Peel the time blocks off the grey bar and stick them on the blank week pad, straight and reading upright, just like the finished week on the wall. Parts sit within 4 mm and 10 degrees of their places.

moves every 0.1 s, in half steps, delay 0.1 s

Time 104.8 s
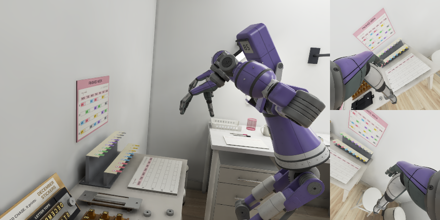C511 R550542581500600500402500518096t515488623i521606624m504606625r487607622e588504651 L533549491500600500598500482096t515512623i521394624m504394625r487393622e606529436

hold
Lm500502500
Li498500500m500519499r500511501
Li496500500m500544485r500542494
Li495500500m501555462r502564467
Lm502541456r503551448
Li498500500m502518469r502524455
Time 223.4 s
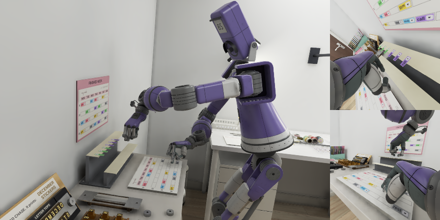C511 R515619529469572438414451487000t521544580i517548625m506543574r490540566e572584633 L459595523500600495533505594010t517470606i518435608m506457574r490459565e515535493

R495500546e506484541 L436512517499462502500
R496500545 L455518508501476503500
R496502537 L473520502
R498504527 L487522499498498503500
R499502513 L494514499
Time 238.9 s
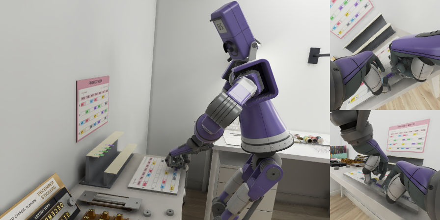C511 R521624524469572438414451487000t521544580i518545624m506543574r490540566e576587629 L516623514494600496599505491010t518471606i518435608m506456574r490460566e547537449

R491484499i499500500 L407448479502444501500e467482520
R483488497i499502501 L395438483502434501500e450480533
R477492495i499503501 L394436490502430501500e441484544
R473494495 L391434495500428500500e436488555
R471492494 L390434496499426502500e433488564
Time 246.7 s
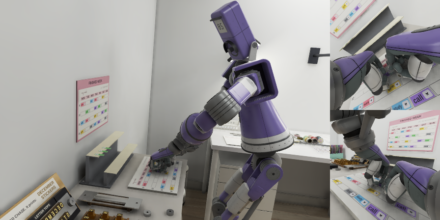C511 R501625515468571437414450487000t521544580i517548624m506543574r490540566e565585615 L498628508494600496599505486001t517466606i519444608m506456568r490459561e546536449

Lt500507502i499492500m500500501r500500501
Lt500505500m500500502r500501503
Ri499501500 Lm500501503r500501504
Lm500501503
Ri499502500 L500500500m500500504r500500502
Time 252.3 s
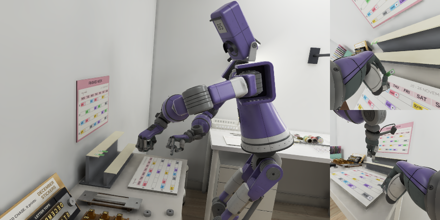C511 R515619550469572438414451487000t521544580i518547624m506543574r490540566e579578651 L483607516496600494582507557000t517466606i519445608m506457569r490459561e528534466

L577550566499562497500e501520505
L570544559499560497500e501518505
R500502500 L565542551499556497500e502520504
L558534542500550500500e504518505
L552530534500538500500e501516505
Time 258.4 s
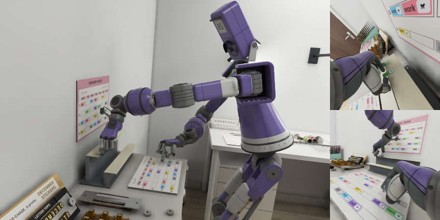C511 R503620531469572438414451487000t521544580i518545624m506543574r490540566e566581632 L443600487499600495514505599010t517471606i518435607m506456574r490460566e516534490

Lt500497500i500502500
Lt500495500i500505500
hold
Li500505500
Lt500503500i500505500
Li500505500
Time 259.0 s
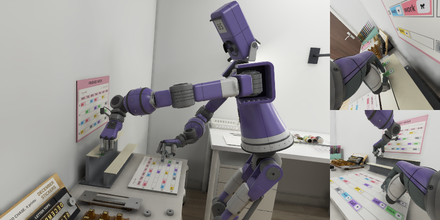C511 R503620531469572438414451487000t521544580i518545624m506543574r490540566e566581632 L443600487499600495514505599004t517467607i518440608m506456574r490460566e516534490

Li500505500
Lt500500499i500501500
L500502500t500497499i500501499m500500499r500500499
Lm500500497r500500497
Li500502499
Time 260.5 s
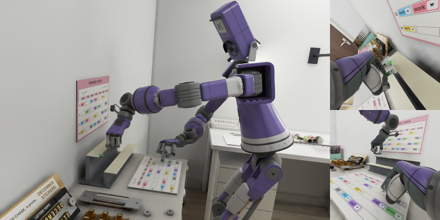C511 R503619531469572438414451487000t521544580i518545624m506543574r490540566e566581632 L454596488498600494535507593001t517466606i519445608m507456569r490459561e524529470

R500500500 L592544544499568497500e550506432
L585550552499570497500e544510450
L580558558499570497500e535514465
L576560560499570497500e530516474
L572560558499570497500e527520479
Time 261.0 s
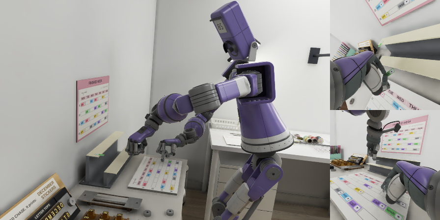C511 R503619531469572438414451487000t521544580i518545624m506543574r490540566e566581632 L476608501496600494582507557001t517466606i519445608m507456569r490459561e535531458

L569556556499570497500e522516483
R500502500 L567554552499568497500e518514485
L561546546501564498500e517512487
R499502502 L554536538501554498500
L545528530500540500500
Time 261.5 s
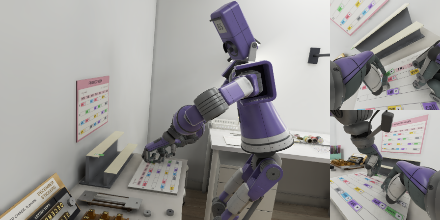C511 R503619531469572438414451487000t521544580i518545624m506543574r490540566e566582632 L493621514494600496600506501001t517466606i519445608m507456569r490459561e539535454

L534520521500524500500
L523512512
L513506506
hold
hold
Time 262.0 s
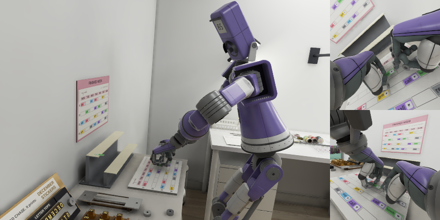C511 R502620531469572438414451487000t521544580i518545624m506543574r490540566e566582632 L499625518494600496599506487001t517466606i519445608m507456569r490459561e540537454

hold
R499504486 L498504499
R498508473e492502474 L498508499500502500500
R499512471 L500510500
R498514480 L500512500
R501518491 L499510502500502500500
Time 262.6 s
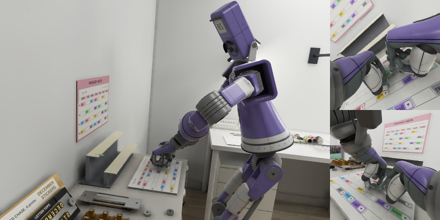C511 R502621526469572438414451487000t521544580i518545624m506543574r490540566e566583627 L499626518494600497599506486001t517466606i519445608m507456569r490459561e540538455

R498518499 L499506502
R501520503 L500504500
R501520503
R501516503i500501500
hold
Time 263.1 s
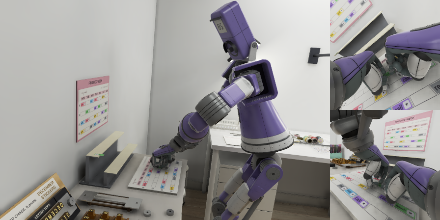C511 R502625526469571437414451487000t521544580i518546624m506543574r490540566e568584625 L499627518494600496599506485001t517466606i519445608m507456569r490459561e540538455

hold
Ri499501500 Li500502500
Li500501500
Lt500501500i500499500
Lt500502500i500498500
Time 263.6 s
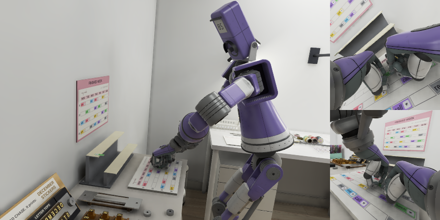C511 R502625526468571437414450487000t521544580i517546624m506543574r490540566e568584625 L499627518494600496599506485001t517466606i519445608m507456569r490459561e540538455

Lt500503501i500497500
Ri499502500 Lt500503500
Lt500505501i499493500m500500501r500500501
Lt500503500m500500503r500501503
Lt500501500m500500504r500501504
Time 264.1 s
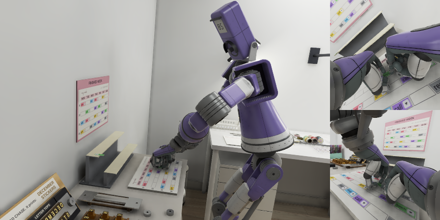C511 R502625526468571437414450487000t521544580i517547624m506543574r490540566e568584625 L499628518494600497599506485008t517471606i518439607m506456569r490459561e540538455

Lm500500504
Ri499502501 Li500499500r500500502
L503498499
Ri499503501 L505496499m500500501r500500501
Ri499503501 L507488497
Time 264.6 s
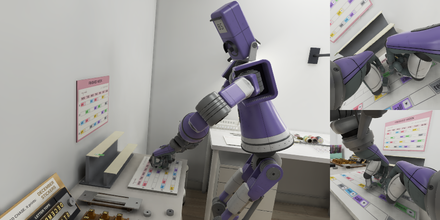C511 R502625526468571437414450487000t521544580i517547624m506543574r490540566e568584625 L499627518494600497599506485010t517471606i518436608m507456573r490459565e540538455

R499512502 L500482496500498500500
R498500503 L480478490500490500500
R498486503 L459476482500480500500
R495482497 L436462471500462500500e485478505
R497484489i500499500 L422444459500446500500e479472511
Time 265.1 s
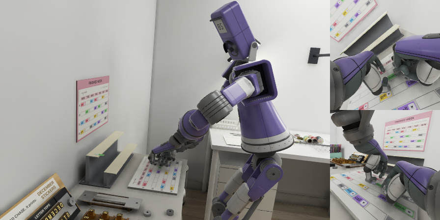C511 R502624526469572438414451487000t521544580i517550625m506543574r490540566e567584626 L497623516494600496599506492010t517471606i518435608m507456574r490460566e541536454

R497490477i500498499e483494485 L416432454502436501500e476472513
R496490467 L416430449502430501500e472476518
R493494461i500499500 L415432444502426501500e469478524
R493492458 L415432439502426501500
R494494456 L413440435499424502500
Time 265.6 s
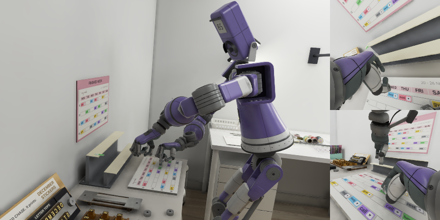C511 R501621519469572438414451487000t521544580i517548625m506543574r490540566e563583620 L474605502496600495585506552010t517471606i518435608m507456574r490460566e533529459

R495496457 L415454432499426502500
R495498457 L412466430499428502500
R494498456 L409478426502428501500e451500569
R494498456 L416494435502434501500e450506582
R493498458 L425506445499444502500
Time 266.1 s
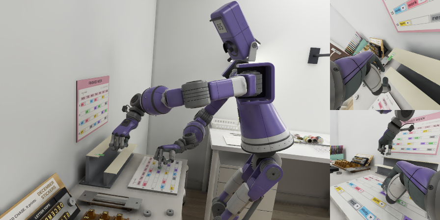C511 R500620508469572438414451487000t521544580i517548625m506543574r490540566e561583609 L452595484499600495536505593010t517471606i518435608m507456574r490460566e522528474

R495500462e490494463 L451518465497464501500
R496500467 L469520481499482502500
R497500477 L484520492498494503500
R499502486 L492518498
R500502493 L497512501
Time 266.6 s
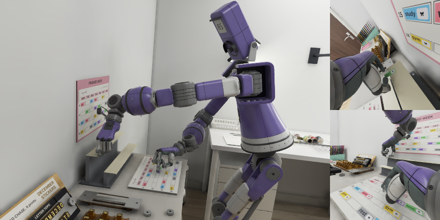C511 R498619500469572438414451487000t521544580i517548625m506543574r490540566e560582602 L442599478499600495514505599010t517471606i518435608m507456574r490460566e517533487

hold
R500500500 L498502499500500500500
hold
L500500500
Lt500498500i500502500
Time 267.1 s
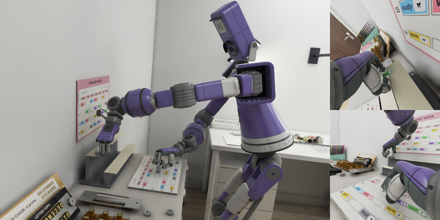C511 R498620499469572438414451487000t521544580i517548625m506543574r490540566e560582601 L442600478499600495514505599010t517471606i518435608m507456574r490460566e517533488

Lt500496500i500505500
hold
Lt500497500i500505500
Lt500502500i500505500
Li500505500
Lt500501500i500501500
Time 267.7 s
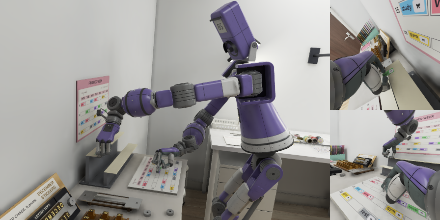C511 R498620499469572438414451487000t521544580i517548625m506543574r490540566e560582601 L442600478499600495514505599004t517469606i518442608m507456574r490460566e517533487

Lt500498500i500501499m500500499r500500499
Lm500500497r500500497
L500496500t501497499i501502499
L502490501m500500497r500500497
L512482500500508500500i500503499m500500497r500499498
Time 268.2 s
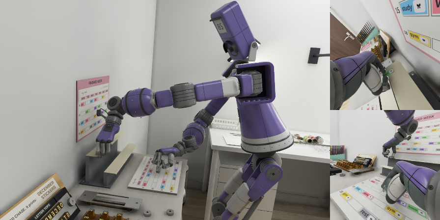C511 R498620499469572438414451487000t521544580i517548625m506543574r490540566e560582601 L442599478499600495514505599002t518467606i519443608m507456571r490460563e517533487

L527480502500518500500t500498500r500499498
R500498500 L549484504498532499500
L566494507498542499500
L580508507498554499500m500500499e565480397
L589528507499566497500e576486401
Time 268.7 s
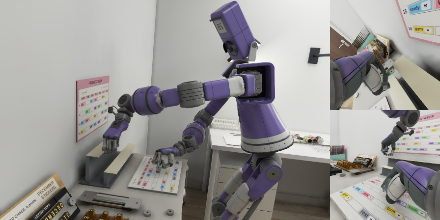C511 R498619499469572438414451487000t521544580i517548625m506543574r490540566e560582601 L452596479498600494538507592001t518466606i519444607m507456569r490459561e527528465

L594548508499576497500e583496410
L590562506499578497500e584502423
L587572506499580497500
L581572509499580497500
L579572513499578497500
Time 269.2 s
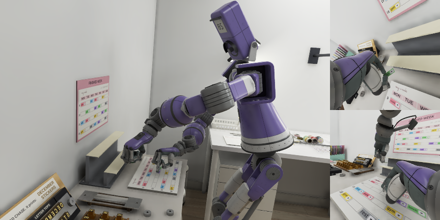C511 R498619499469572438414451487000t521544580i517548625m506543574r490540566e560582601 L475609481495600494587507549001t518466606i519444608m507456568r490459561e548528447

L575564515499576497500
R498500499 L567552517499570497500
R498502499 L557542518499558497500
L545530515501542498500
L530518511501522498500
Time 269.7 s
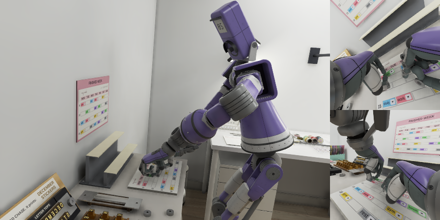C511 R498620499469572438414451487000t521544580i517548625m506543574r490540566e560582601 L492623485494600496600505493001t518466606i519444608m507456568r490459561e558529441

L517508506
L507504504
hold
hold
hold
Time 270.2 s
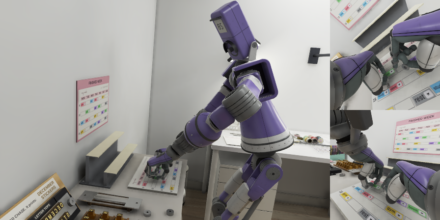C511 R498620499469572438414451487000t521544580i517548625m506543574r490540566e560582601 L495625486495600496599505487001t518466606i519444608m507456568r490459561e559529441

hold
hold
L499498502
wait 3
R499502486 L500504500
R497506475 L500508500500502500500
R499512471 L500512500
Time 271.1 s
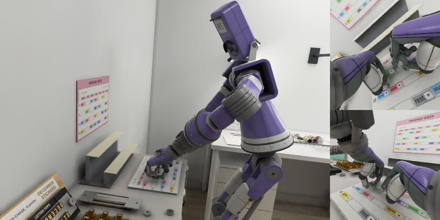C511 R498620497469572438414451487000t521544580i517548625m506543574r490540566e561581598 L495625487495600496599505487001t518466606i519444608m507456568r490459561e559529441

R497516482 L500512500500502500500
R498518492 L502512501500502500500
R500516500 L500508500
R501520503 L500504500
R501520503
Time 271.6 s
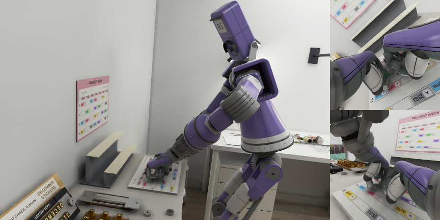C511 R498624494469572438414451487000t521544580i517548625m506543574r490540566e563582594 L495627487495600496599505485001t518466606i519444608m507456568r490459561e558530442

R501516503 Lt500498499i501503499
hold
hold
Ri500498499
Li500502499
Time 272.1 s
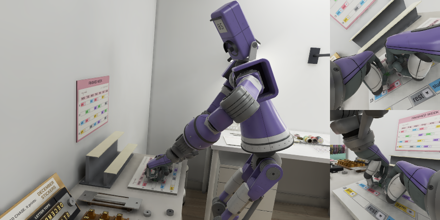C511 R498625494468571437414451487000t521544580i517549625m506543574r490540566e563582593 L495627487495600496599505485000t518466606i519444608m507456568r490459561e558530442

Ri500497499 Lt500499500i500501500
Lt500501500i500499500
Lt500502500
Ri501497499 Lt500503501i500497500
Lt500503500i500497500
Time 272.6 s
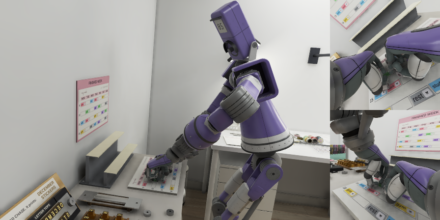C511 R498625494468571437414450487000t521544580i517549625m506543574r490540566e563582593 L495627487495600496599505485001t517466606i519443608m507456568r490459561e558530442

Ri501496499 Lt500506500i499492499m500500501r500500501
Lt500504500m500500503r500501503
Lt500502500m500500505r500501504
Li499499500
Lm500500503r500500502
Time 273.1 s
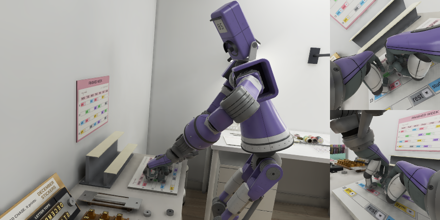C511 R498625494468571437414451487000t521544580i518548625m506543574r490540566e563582593 L495627487495600496599505485011t517471606i518435607m507457571r490459564e558530442

Ri500497499 L504500498
L507496497
L507490497
R499508502i500496499 L502480497
R500484507e487496518 L499468497
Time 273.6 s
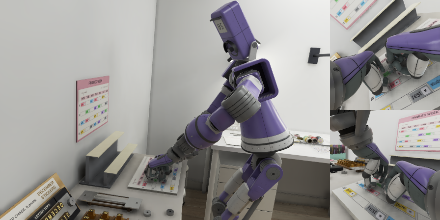C511 R498625494468571437414451487000t521544580i517549625m506543574r490540566e563582593 L496626487494600496599505485010t518471606i518435608m507457574r490459566e559530441

R500458516e476492539 L498458496
R503430534i500499500e471488564 L499446490
R508420552i499502501e472486581 L498438485
R511424567e476482590 L496434479
R512434573e481480589 L496438476
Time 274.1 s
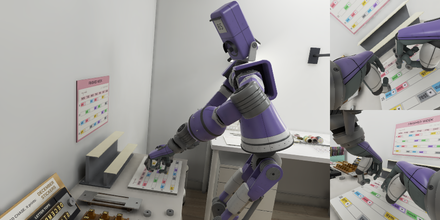C511 R499611502469572438414451487000t521544580i517547624m506543574r490540566e557580609 L496613484494600496599505485010t518471606i518435608m507457574r490459566e568524437

R510444576i500501500e489480587 L497442475
R510454572e494480579 L498450476
R508464561 L497460477
R507470551 L495466481
R504482535 L498478487
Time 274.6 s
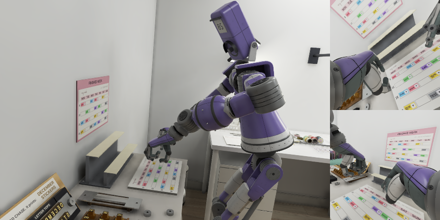C511 R501599519469572438414451487000t521544580i517548624m506543574r490540566e555575625 L495601478494600497599505485010t518471606i518435608m507457574r490459566e575520435

R503488523 L498484492
hold
R500498504
hold
hold
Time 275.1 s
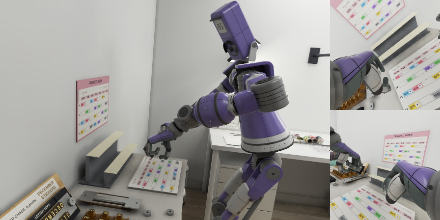C511 R502596524469572438414451487000t521544580i517548624m506543574r490540566e556574631 L495597476495600497599505485010t518471606i518435608m507457574r490459566e578519435

hold
hold
hold
hold
hold
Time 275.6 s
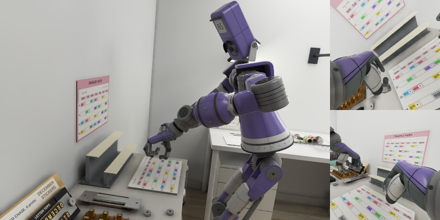C511 R502596524469572438414451487000t521544580i517548624m506543574r490540566e556574631 L495597476495600497599505485010t518471606i518435608m507457574r490459566e578519435

hold
hold
hold
hold
hold
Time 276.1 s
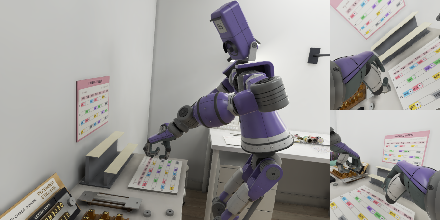C511 R502596524469572438414451487000t521544580i517548624m506543574r490540566e556574631 L495597476495600497599505485010t518471606i518435608m507457574r490459566e578519435

done
